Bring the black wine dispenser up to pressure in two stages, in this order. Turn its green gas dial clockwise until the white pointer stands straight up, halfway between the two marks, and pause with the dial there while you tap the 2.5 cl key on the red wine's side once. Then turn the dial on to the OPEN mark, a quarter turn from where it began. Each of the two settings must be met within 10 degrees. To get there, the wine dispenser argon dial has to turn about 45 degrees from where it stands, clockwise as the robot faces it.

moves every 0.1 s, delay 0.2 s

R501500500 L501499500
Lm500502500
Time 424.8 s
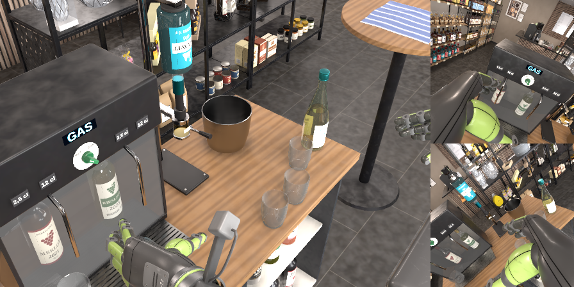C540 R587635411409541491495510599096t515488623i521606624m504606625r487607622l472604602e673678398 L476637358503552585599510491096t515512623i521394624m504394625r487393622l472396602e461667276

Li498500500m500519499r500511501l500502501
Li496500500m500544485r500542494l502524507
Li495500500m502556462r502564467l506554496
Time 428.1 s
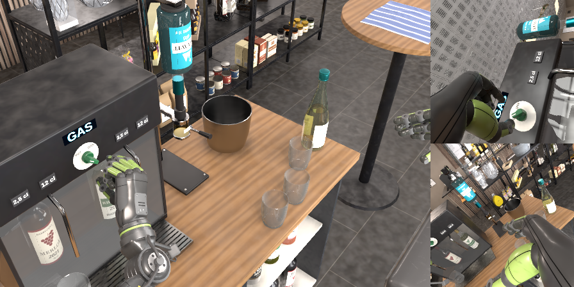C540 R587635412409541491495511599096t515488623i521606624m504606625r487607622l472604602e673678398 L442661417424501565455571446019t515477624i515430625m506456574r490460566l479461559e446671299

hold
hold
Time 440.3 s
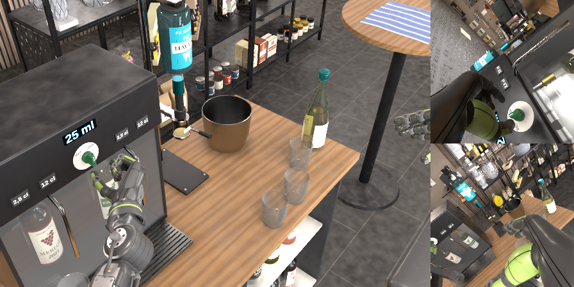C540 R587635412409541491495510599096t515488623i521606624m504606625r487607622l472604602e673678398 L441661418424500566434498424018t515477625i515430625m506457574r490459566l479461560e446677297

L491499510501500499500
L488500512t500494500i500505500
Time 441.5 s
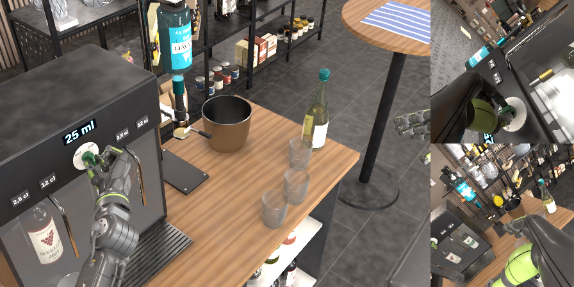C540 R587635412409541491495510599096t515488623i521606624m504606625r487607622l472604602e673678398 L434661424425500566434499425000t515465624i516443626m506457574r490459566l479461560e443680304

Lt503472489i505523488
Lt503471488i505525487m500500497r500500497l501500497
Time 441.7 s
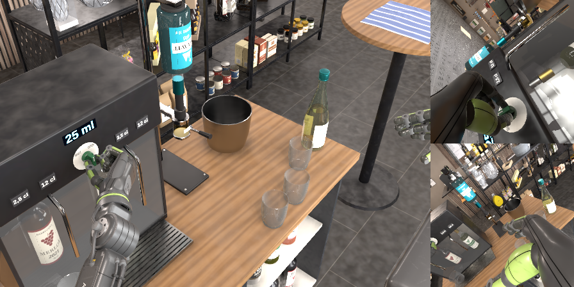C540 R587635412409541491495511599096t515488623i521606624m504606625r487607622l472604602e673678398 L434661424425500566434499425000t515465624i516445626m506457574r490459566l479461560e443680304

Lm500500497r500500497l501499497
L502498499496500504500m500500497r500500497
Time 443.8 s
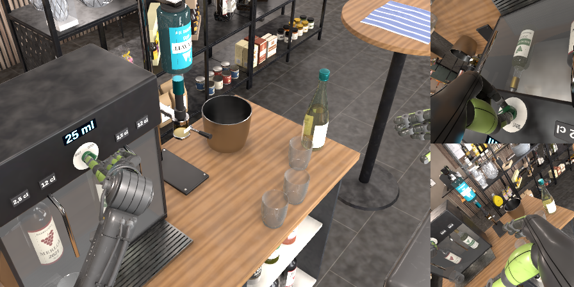C540 R587635412409541491495511599096t515488623i521606624m504606625r487607622l472604602e673678398 L434661424424501565455427449001t516466625i516443625m507455562r490458556l478459551e440688331

L507499493t499521499i499480500m500501505r499501505l501503504
L511498489t500513500m500500506l501501505
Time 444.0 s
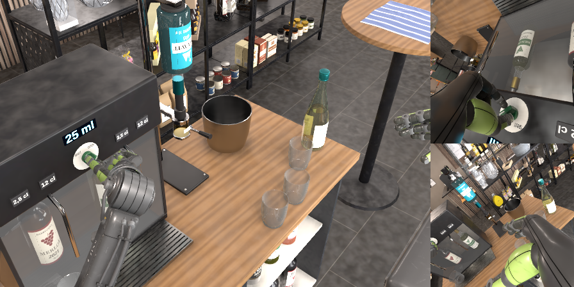C540 R587635412409541491495511599096t515488623i521606624m504606625r487607622l472604602e673678398 L435661424424501565455427449010t515471625i516436625m507456564r491459557l478459552e440688331

L519498482t500503500m500500506r500500502
L526498477t500499500r500500502l500500503
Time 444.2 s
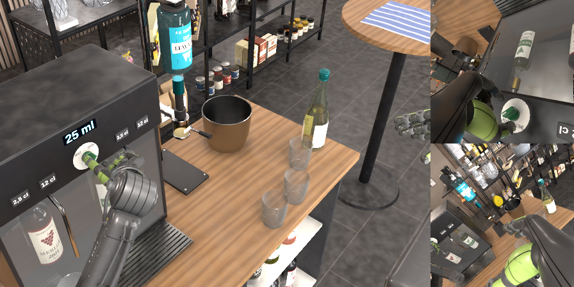C540 R587635412409541491495511599096t515488623i521606624m504606625r487607622l472604602e673678398 L437661422424501565455427449033t515487624i515421625m507456568r490459561l478461554e440687329

L528498476r500500502
L526498477r500500502l500500502
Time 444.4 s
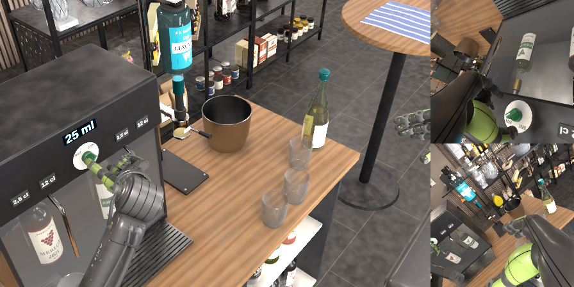C540 R587635412409541491495511599096t515488623i521606624m504606625r487607622l472604602e673678398 L441661418424500565456427449035t515488624i515420625m507457572r490459562l479461557e440686326

L520498482r500500502
L514499488r500500502
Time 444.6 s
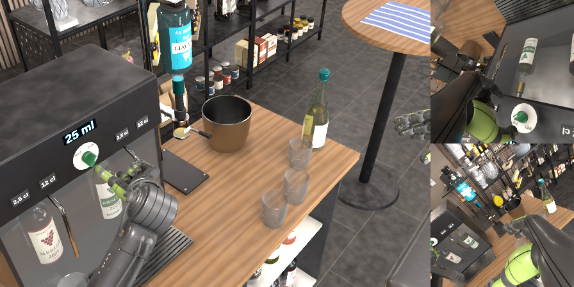C540 R587635411409541491495510599096t515488623i521606624m504606625r487607622l472604602e673678398 L447661413424500565456427449034t515487624i515420625m507456574r490459563l478461558e440685324

L508499493
Lr500501501
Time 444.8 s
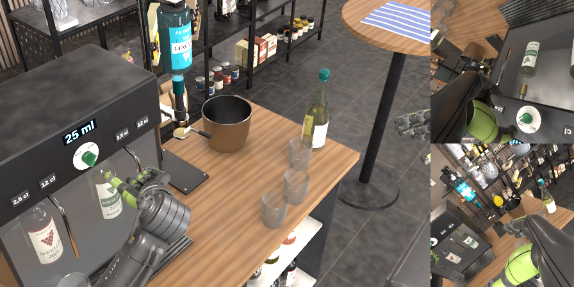C540 R587635412409541491495510599096t515488623i521606624m504606625r487607622l472604602e673678398 L451661409424500565456427449034t515487624i515420625m507456574r490459565l478461559e440685324

hold
hold
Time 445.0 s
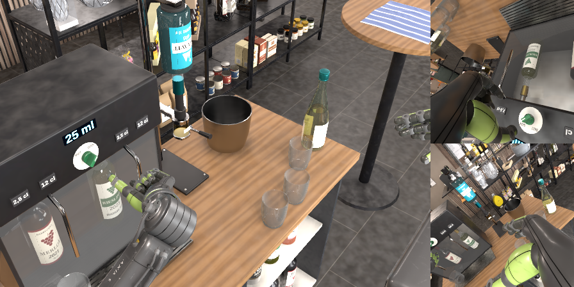C540 R587635412409541491495511599096t515488623i521606624m504606625r487607622l472604602e673678398 L452661408424500565456427449034t515487624i515420625m507456574r490459565l478461559e440685324

hold
hold
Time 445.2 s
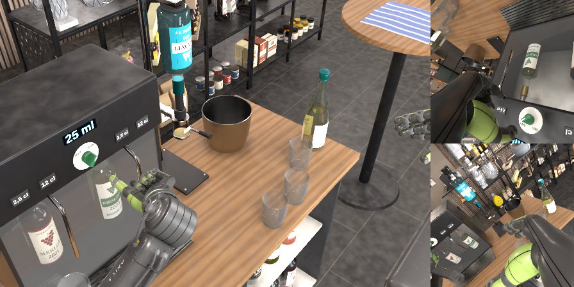C540 R587635412409541491495511599096t515488623i521606624m504606625r487607622l472604602e673678398 L452661409424500565456427449034t515487624i515420625m507456574r490460566l478461559e440685324

hold
hold
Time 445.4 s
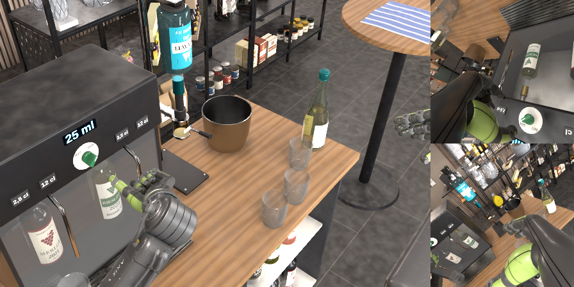C540 R587635412409541491495511599096t515488623i521606624m504606625r487607622l472604602e673678398 L452661409424500565456427449034t515487624i515420625m507456574r490460566l478461559e440685324

hold
hold
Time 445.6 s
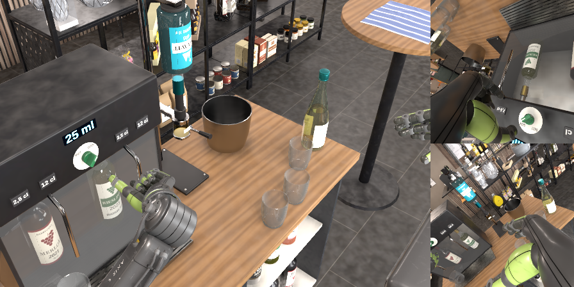C540 R587635412409541491495511599096t515488623i521606624m504606625r487607622l472604602e673678398 L452661409424500565456427449034t515487624i515420625m507456574r490460566l478461559e440685324

hold
hold
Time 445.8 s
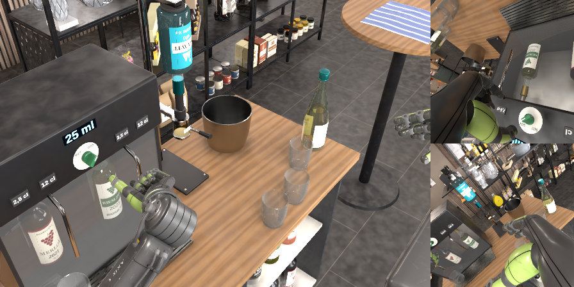C540 R587635412409541491495511599096t515488623i521606624m504606625r487607622l472604602e673678398 L452661409424500565456427449034t515487624i515420625m507456574r490460566l478461559e440685324

done
